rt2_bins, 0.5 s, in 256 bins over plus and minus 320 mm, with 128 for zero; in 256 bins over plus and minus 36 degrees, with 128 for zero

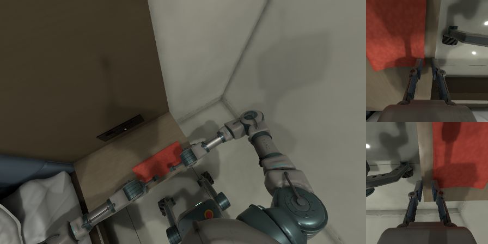R 391 -94 401, 0 0 -100, 100 2 0, 22. L 392 180 399, -1 0 -100, -100 0 1, 22. Base. Camera 334 -28 1285, 31 -18 -93, -51 -86 0

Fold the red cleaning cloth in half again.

0 134 128 140 128 128 127 176 133 128 139 128 128 128 174 128 128 128
